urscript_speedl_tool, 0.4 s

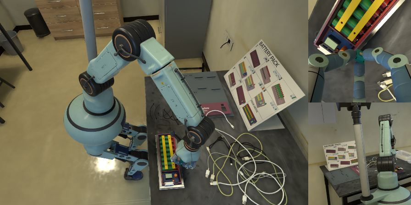R 81 782 320, -17 99 -1, 96 16 21, 12, tips 0 -15 146, 13 7 146, -11 6 146. Base. Camera 880, -4 77 64, 100 5 0

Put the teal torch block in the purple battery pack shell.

speedl(in_tool([-0.137, -0.068, 0.065, 0.06, 0.00, 0.31]), a=5)
rq_move(255)
set_thumb([0.000, 0.000, 0.000])
set_index([0.000, 0.000, 0.000])
set_middle([0.000, 0.000, 0.000])
set_base([0.000, 0.000, 0.000])
